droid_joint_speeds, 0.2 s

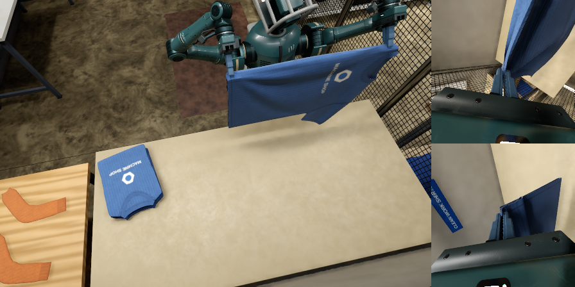R joints 157 62 -91 106 -79 101 134, 369 -302 1354, 76 0 -65, -65 -1 -76, 4. L joints 146 65 -78 106 -82 107 -47, 364 323 1351, 76 1 -65, -65 0 -76, 5. Torso joints 355. Base. Camera 977 -443 2015, -44 4 -90, 19 98 -5

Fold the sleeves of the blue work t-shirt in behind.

[-0.12, 0.08, -0.03, 0.08, -0.05, -0.11, 0.01, 0.99, -0.13, 0.06, -0.04, 0.10, -0.08, -0.14, 0.02, 1.00, 0.000, 0.000, 0.000, 0.00]
